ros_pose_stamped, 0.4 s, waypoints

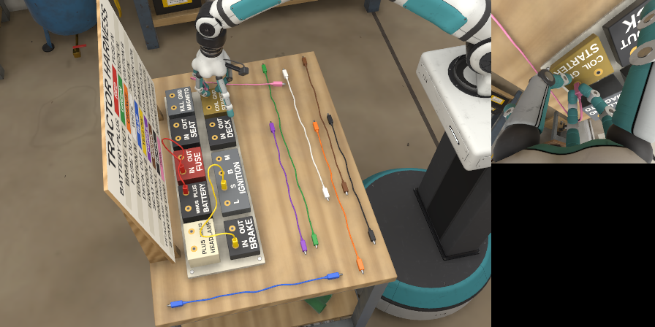R 701 -251 64, 10 0 -99, 99 0 10, 18, tips 0 -17 146, 112 -37 129, 11 13 146, -11 13 146, -112 -36 130. Base. Camera 732 747 1171, -6 -55 -84, -98 18 -5
pose: {position: {x: 0.7014, y: -0.2506, z: 0.0636}, orientation: {x: 0.705, y: 0.708, z: 0.036, w: 0.038}}
gripper: {position: 0.0185}
thumb: {thumb_x: 0.0000, thumb_y: -0.0174, thumb_z: 0.1465}
index: {index_x: 0.1125, index_y: -0.0367, index_z: 0.1287}
middle: {middle_x: 0.0113, middle_y: 0.0134, middle_z: 0.1465}
ring: {ring_x: -0.0106, ring_y: 0.0130, ring_z: 0.1463}
little: {little_x: -0.1117, little_y: -0.0365, little_z: 0.1303}
base: {forward: 0.0000, left: 0.0000, turn_left: 0.000}

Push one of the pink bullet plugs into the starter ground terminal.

pose: {position: {x: 0.6993, y: -0.2502, z: 0.0605}, orientation: {x: 0.705, y: 0.708, z: 0.032, w: 0.033}}
gripper: {position: 0.0167}
thumb: {thumb_x: 0.0000, thumb_y: -0.0179, thumb_z: 0.1462}
index: {index_x: 0.1125, index_y: -0.0368, index_z: 0.1287}
middle: {middle_x: -0.0098, middle_y: 0.0165, middle_z: 0.1406}
ring: {ring_x: 0.0094, ring_y: 0.0092, ring_z: 0.1374}
little: {little_x: -0.1127, little_y: -0.0369, little_z: 0.1295}
